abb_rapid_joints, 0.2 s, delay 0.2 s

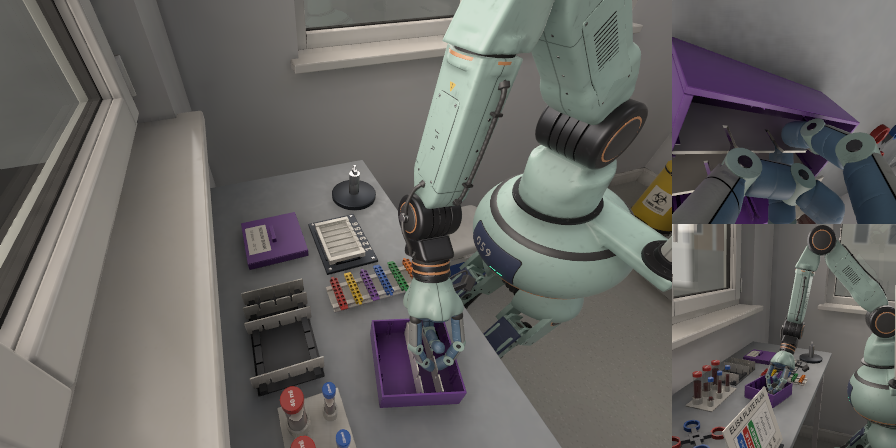R joints -9 30 136 -81 -31 17, 331 190 39, 10 55 -83, 24 79 56, 13, tips 0 27 100, 6 3 145, -9 3 147. Torso joints 269. Base. Camera 565 369 595, -23 -68 -69, -95 32 -1
MoveAbsJ [-8.7,29.6,135.6,-80.7,-31.1,17.0], vmax, fine, tool0;
g_MoveTo 13.2;
Set_thumb [0.0,27.5,99.6];
Set_index [6.2,3.4,145.3];
Set_middle [-8.8,2.7,147.1];
Set_torso [268.9];
Set_base [0.0,0.0,0.0];

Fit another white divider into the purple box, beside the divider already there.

g_MoveTo 27.6;
Set_thumb [0.0,28.5,101.1];
Set_index [15.2,8.4,144.3];
Set_middle [-18.3,8.0,146.6];
